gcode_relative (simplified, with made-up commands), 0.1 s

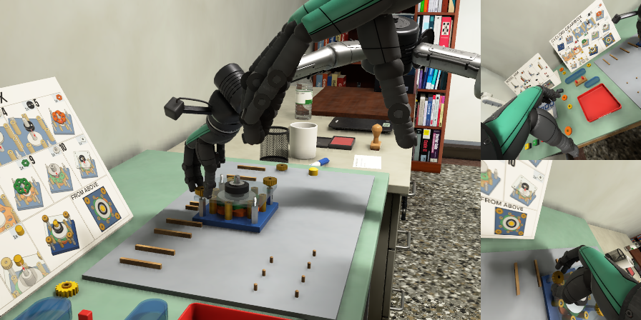R 672 -177 77, 0 0 -100, 67 -74 0, 29, tips 15 24 124, 24 69 125, 6 68 125, -10 40 60, -21 39 54. L 423 292 307, 0 0 -100, -100 0 0, 96, tips 15 12 123, 21 -106 124, 4 -106 125, -13 -107 122, -28 -104 102. Base. Camera 401 732 408, 21 -94 -28, -98 -22 1

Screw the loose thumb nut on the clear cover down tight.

T1 G91 G1 X-0.2 Y-0.1 Z-0.7 A0.4 B0.1 C11.7 S28.6
T1 M100 (thumb) 0.3 1.7 0.8
T1 M100 (middle) 1.0 -0.5 0.7
T1 M100 (ring) 0.0 0.0 4.0
T1 M100 (little) -0.7 0.1 4.7
